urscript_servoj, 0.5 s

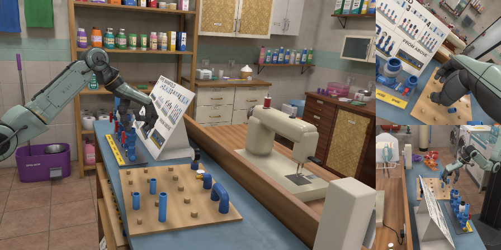R joints 13 9 118 -17 -92 23, 582 -162 168, 4 -2 -100, 75 -66 4, 40, tips 19 27 148, 31 85 150, 8 85 149, -13 49 79. Torso joints 754. Camera -170 -747 500, 84 44 -32, 48 -88 6
servoj([0.2287, 0.1658, 2.0634, -0.2998, -1.5974, 0.3966])
rq_move(167)
set_thumb([0.019, 0.027, 0.148])
set_index([0.031, 0.085, 0.150])
set_middle([0.008, 0.085, 0.149])
set_ring([-0.013, 0.049, 0.079])
set_torso([0.754])

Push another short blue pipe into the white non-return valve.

servoj([0.5142, 0.0617, 2.0991, -0.1502, -1.4829, 0.2019])
rq_move(168)
set_thumb([0.020, 0.027, 0.148])
set_index([0.030, 0.085, 0.150])
set_middle([0.008, 0.086, 0.149])
